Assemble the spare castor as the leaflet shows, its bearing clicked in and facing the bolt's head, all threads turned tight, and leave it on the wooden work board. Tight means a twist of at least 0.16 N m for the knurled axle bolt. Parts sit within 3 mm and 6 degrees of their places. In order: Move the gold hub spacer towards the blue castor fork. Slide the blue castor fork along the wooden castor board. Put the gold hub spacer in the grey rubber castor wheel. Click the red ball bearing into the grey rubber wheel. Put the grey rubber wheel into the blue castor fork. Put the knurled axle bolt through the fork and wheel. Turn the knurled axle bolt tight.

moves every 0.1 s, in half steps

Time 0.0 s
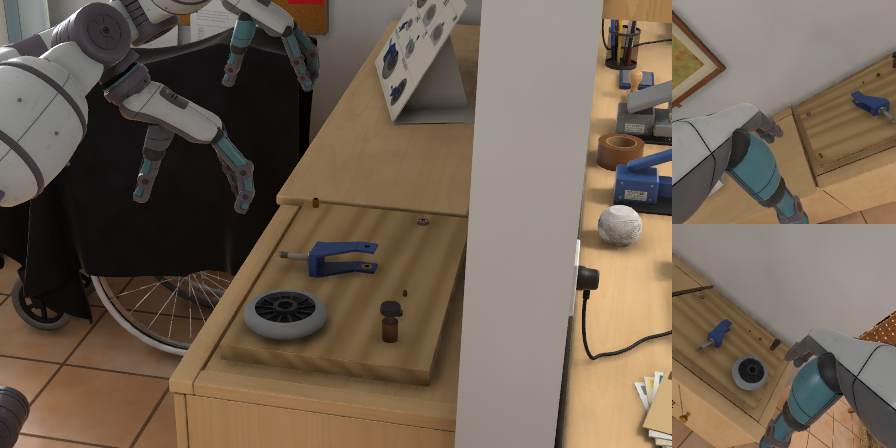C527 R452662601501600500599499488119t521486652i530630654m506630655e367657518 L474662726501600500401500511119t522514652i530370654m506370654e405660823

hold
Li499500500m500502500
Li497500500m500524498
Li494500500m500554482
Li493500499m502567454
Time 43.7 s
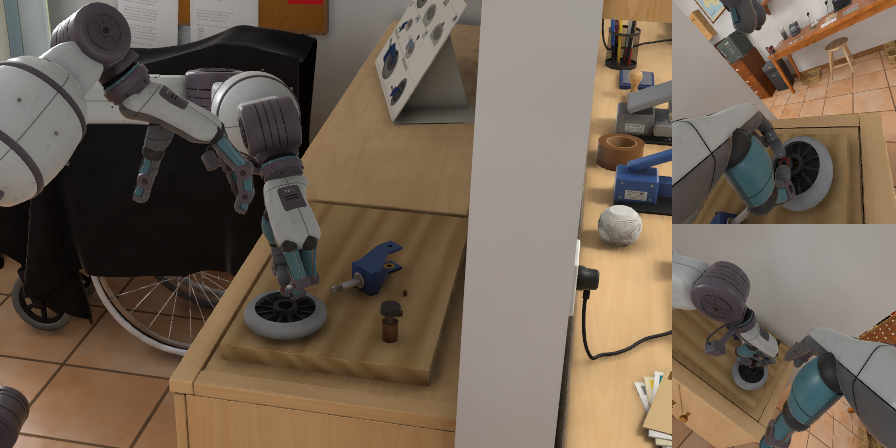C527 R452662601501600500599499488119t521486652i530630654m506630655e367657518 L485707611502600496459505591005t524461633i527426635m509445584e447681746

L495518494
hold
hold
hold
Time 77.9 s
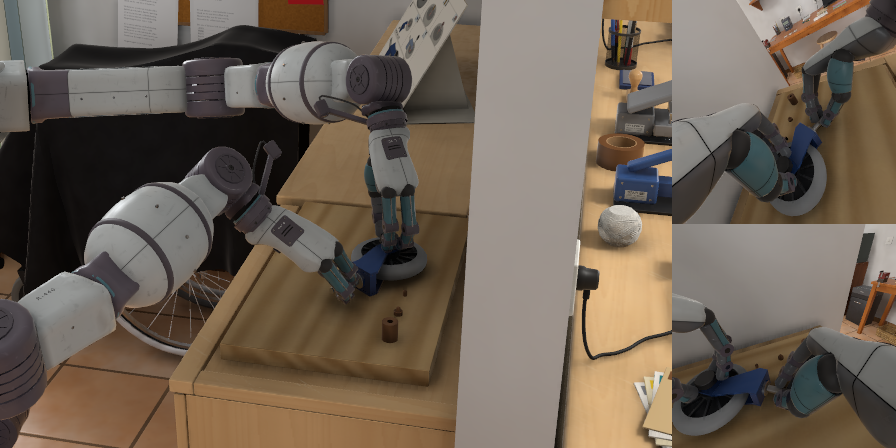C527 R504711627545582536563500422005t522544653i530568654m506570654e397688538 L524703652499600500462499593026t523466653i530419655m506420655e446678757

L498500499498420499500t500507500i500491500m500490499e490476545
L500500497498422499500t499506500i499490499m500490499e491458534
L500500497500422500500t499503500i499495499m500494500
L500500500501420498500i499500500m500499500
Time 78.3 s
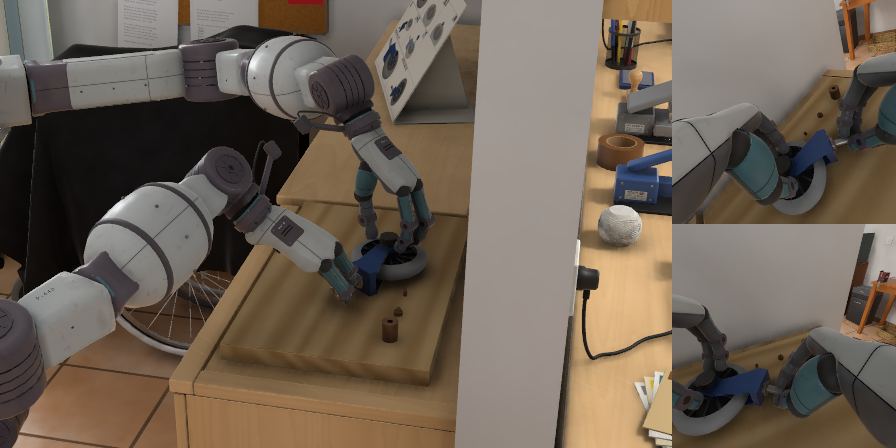C527 R504711627545582536563500422004t522545653i529568654m505570654e396687538 L524703652499600500417499556041t522472653i530410654m506411654e444671764

L500500497501416498500i500502500e506468476
L500500497501410498500m500501500
L502500497503406500500e514472433
L502500497503404500500
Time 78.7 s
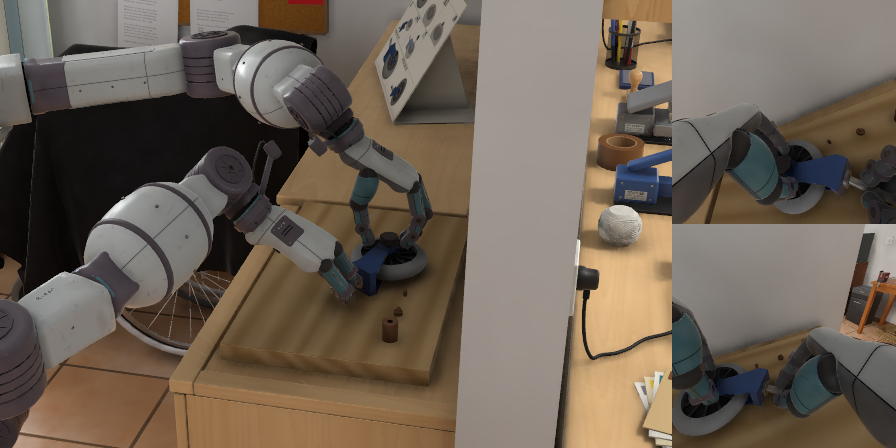C527 R504711627545582536563500422004t522545653i529568654m505570654e397688538 L524703652499600498400499492040t522472653i530412654m506412654e446666756

L502498497503404500500e514474404
L502500497504404501500
L502500497504404501500e504458387
L501504498506404502500t500496500i500503500m500503500e493428385
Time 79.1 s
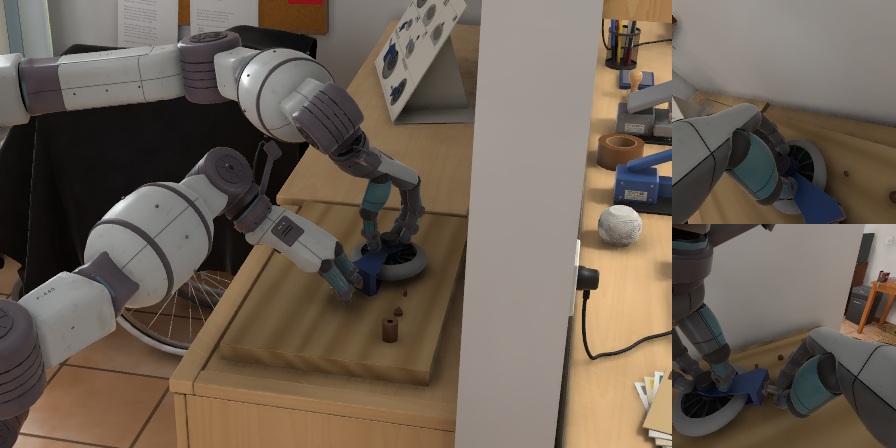C527 R504711627545582536563500422004t522545653i529568654m505570654e396687538 L524703651499600497430498428039t521472653i530412654m506412654e448660736

L502498501507404501500t500493500i500507500m500507500e484416377
Re500502500 L503496500506432499500t501490500i500510500m500510500e484442407
Ri500494498m501495498 L503496500504470498500t501489500i500511500m500511500
Lt500493500i500507500m500507500
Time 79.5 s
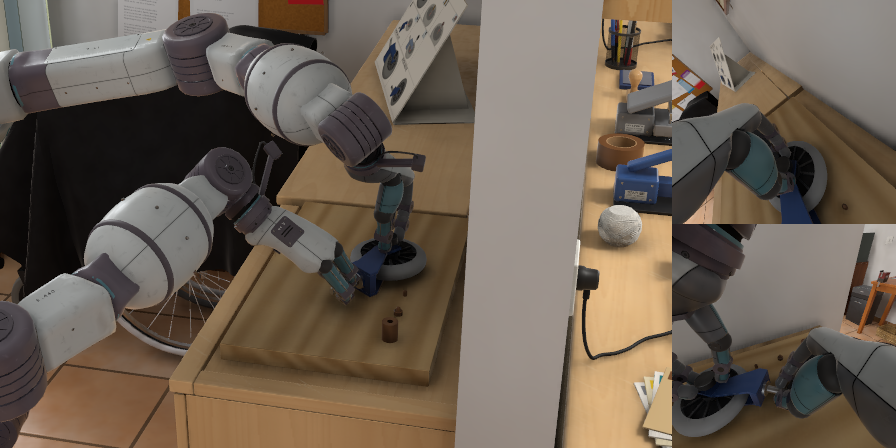C527 R504711627545582536563500422004t522545653i530568654m506570654e397688538 L525703651500600499464499407023t521465654i530421655m506422655e445649718

Lt501498499i500501499m500498500
L500502500502502501500t501493497i500502498m500497499
L498502499500528500500t502485495i500507497m500500498
L498500499500566500500t502477492i500513495m500505497e500478578
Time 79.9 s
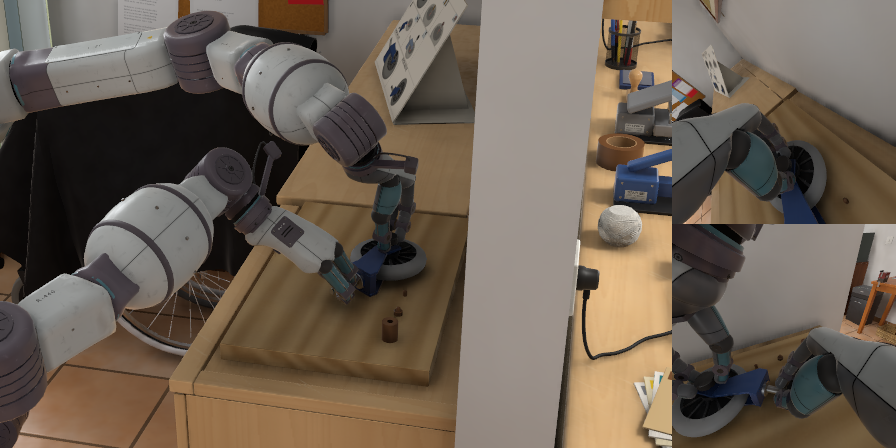C527 R504711627545582536563500422004t522544653i530567654m506570654e396688538 L524703651500600500450500413022t522463652i530420654m506420654e445648720

L498498503500590500500t502476492i499517494m501507497
L496498505497596500500t503473490i499519493m501508497e496486616
L498498503497598500500t503470489i499521493m501509497
L498498503497598500500t503469488e490506611
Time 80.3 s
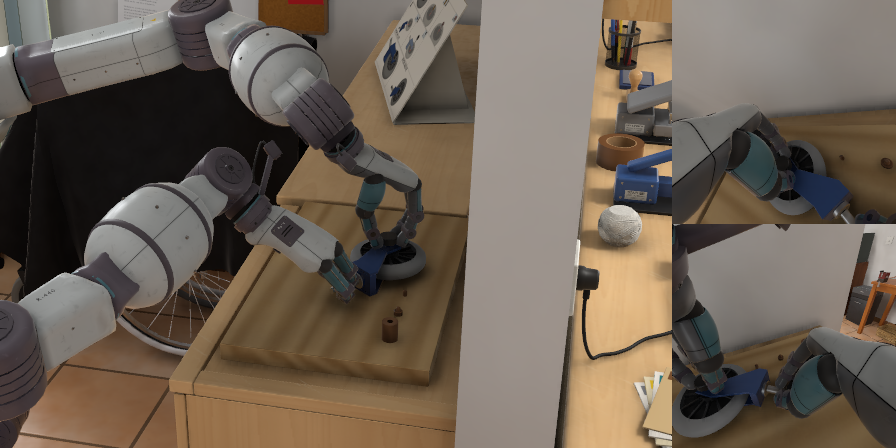C527 R504711627545582536563500422004t522544653i530567654m506570654e396688538 L524703651500600501406500467020t522462652i530421654m506421653e445645742

L498498503496596499500t503468487i499522492m500511496
L498498503496596499500e488526594
L499498504496592499500t503468488
Re500498500 L500496503494586501500e490526558
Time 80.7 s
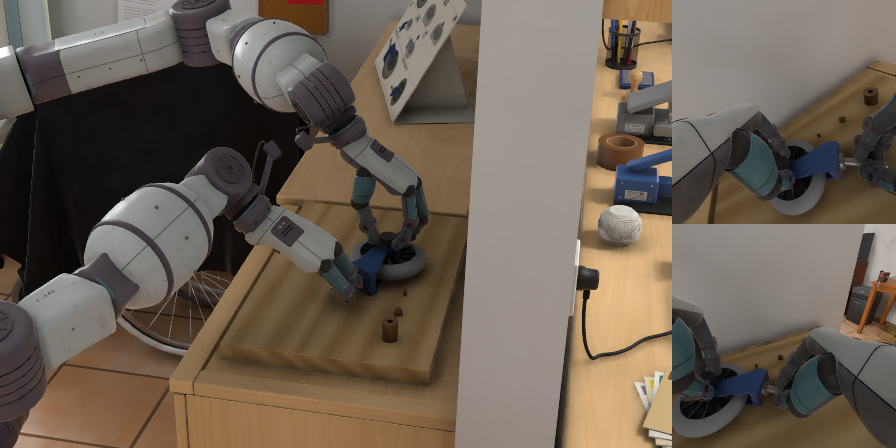C527 R504711627545582536563500422004t522544653i530567654m506570654e397688538 L523703651500600501406500535019t522461652i529421654m505422653e443650761

L502496504496580502500
L503496502497576500500
L503498502497574500500e504544508
L503496502497574500500
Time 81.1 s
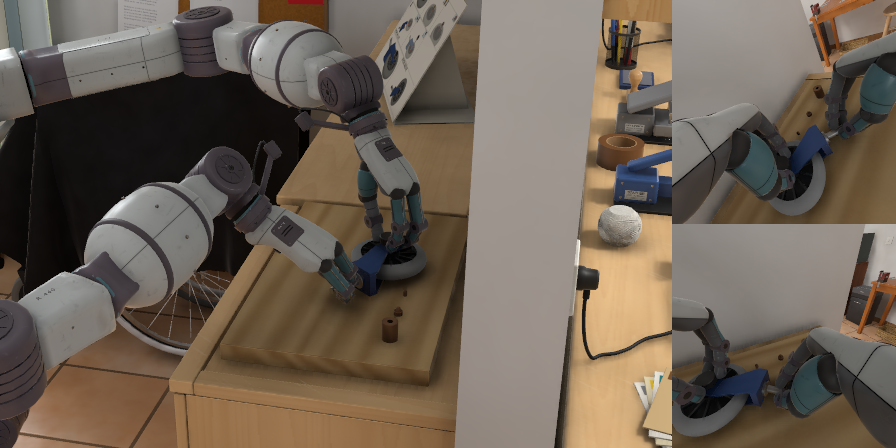C527 R504711627545582536563500422004t522544653i530567654m506570654e396687538 L524703652500600501440499580019t522461652i529421654m505422653e442658766

L502494501497574500500e514572475
L503496500497576500500t502477492i500516494m501507497e520598448
L504498501499582502500t500493498i500505498m500502499e521590418
L504498501500578500500t499500500i500500499m500499500e518558405
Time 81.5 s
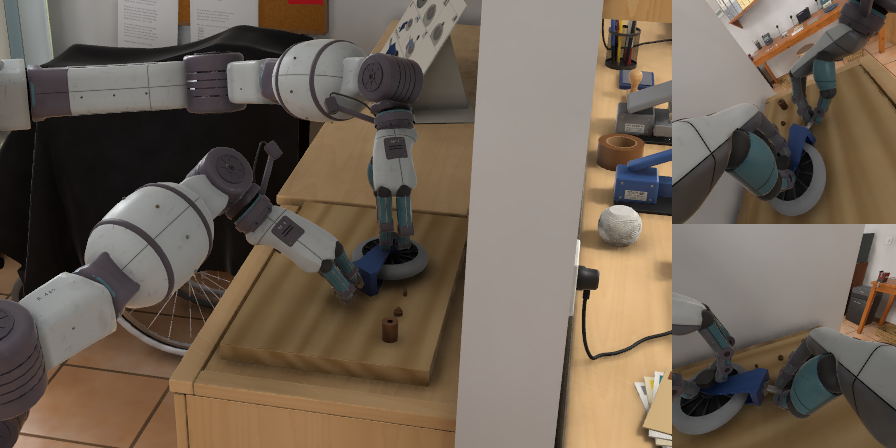C527 R504712627545582536562500422004t522544653i530568654m506570654e396688538 L524703652500600500494500600021t522462652i530420654m505421654e446675755

L500498500500522500500t499501500i499500500
L497496498502456501500t499501500i499500500m500499500
L496496502502422501500i500499501
L499498502499418502500t500503500i500497500m500497500
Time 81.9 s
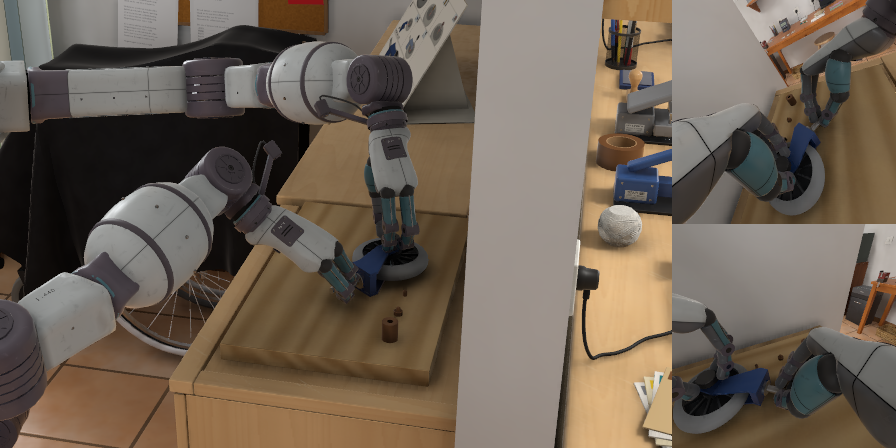C527 R504711627545582536563500422004t522544653i530568654m506570654e397688538 L524703652500600501464499593025t521463652i529418655m505418654e446678757

L500500500498420499500t500508500i501493500m500494500
L498500499498422499500i501492500m501492500e491460538
L498500499500422500500t500506501m501496500
L498498499500420500500i500499500
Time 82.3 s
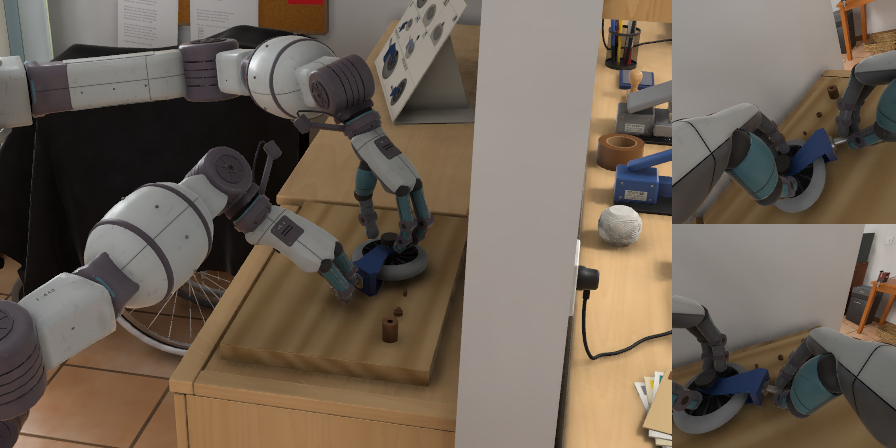C527 R504711627545582536563500422004t522544653i530568654m506570654e397688538 L524703652499600500418499557040t521471653i530410655m506411654e444671764

Rt499511497i500495499m500495497 L500502497501416498500i500502500m500501500
L502500497501410498500e508470461
L502500497503406500500
L502500497503406500500e514470420
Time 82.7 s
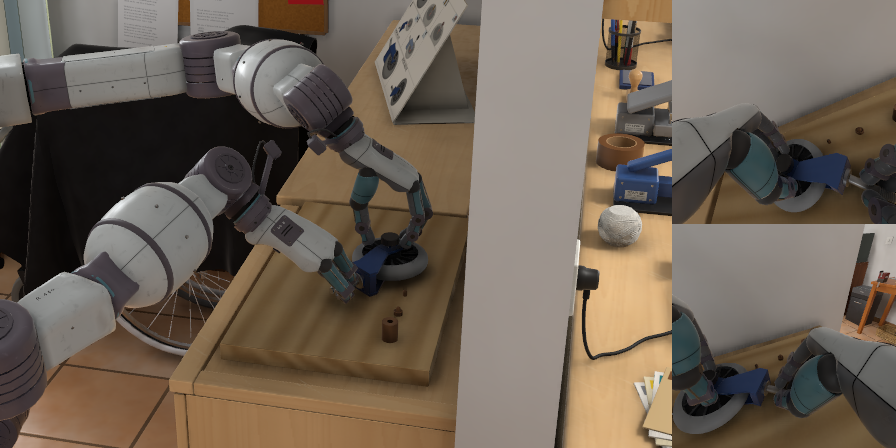C527 R504711627545582536563500422004t522544653i530567655m506570654e397688538 L524703652499600499400499494040t521472653i530412655m506412654e446666756

L501500496503404500500
L502498497504404501500e511482395
L502502497504404501500t500499500e505462390
L502502497504404501500t500495500i500504500m500503500e495426382
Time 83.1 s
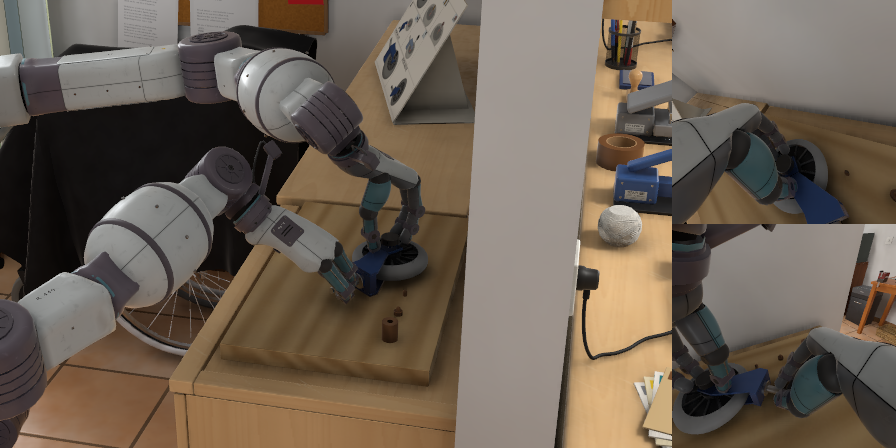C527 R504711627545582536563500422004t522544653i530567654m506570654e396688538 L524703651500600498429498430039t520472653i530412655m506412654e448661736

Re500500500 L501500498504404501500t501492500i500507500m500507500e484416377
Re500504500 L502498501504428501500t501489500i500510500m500510500e483442401
L502498501504466501500t501489500i500511500m500511500
Lt500500499i500501499m500499500
